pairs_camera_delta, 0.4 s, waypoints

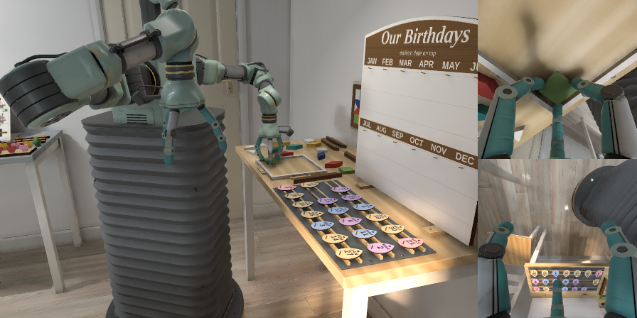R -116 -25 772, 3 95 31, 28 -31 91, 142, tips 0 -82 147, 71 41 147, -71 41 147. L 125 -4 1412, 4 95 31, -4 31 -95, 50, tips 0 34 147, 28 -16 147, -29 -16 147. Base. Camera 468, -4 -95 -31

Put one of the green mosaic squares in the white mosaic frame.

R: position x=+0 y=+0 z=+0 | L: position x=+3 y=+6 z=+4 rotation rx=+0.8 ry=+1.2 rz=+1.6 grip=-15 thumb thumb_x=+0 thumb_y=-2 thumb_z=-1 index index_x=-3 index_y=+1 index_z=-1 middle middle_x=+3 middle_y=+2 middle_z=-1 | base forward=+0 left=+0 turn_left=-0.1
